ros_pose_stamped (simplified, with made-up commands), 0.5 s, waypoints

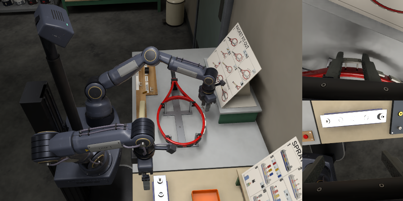R 307 -387 345, 0 0 -100, 0 -100 0, 110. L 648 145 78, 0 0 -100, 27 -96 0, 35. Base. Camera 322 -901 1231, 2 70 -72, 100 -5 -3
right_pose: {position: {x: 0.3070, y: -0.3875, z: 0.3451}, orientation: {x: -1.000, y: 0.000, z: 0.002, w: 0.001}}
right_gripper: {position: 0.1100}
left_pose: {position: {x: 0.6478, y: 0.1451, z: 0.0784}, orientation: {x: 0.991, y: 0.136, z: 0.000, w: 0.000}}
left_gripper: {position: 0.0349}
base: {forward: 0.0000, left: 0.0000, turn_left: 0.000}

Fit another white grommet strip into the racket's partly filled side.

right_pose: {position: {x: 0.3068, y: -0.3873, z: 0.3452}, orientation: {x: -1.000, y: 0.000, z: 0.002, w: 0.000}}
left_pose: {position: {x: 0.6426, y: 0.1435, z: 0.0783}, orientation: {x: 0.991, y: 0.137, z: 0.004, w: 0.000}}
left_gripper: {position: 0.0249}
base: {forward: 0.0000, left: -0.0001, turn_left: 0.000}
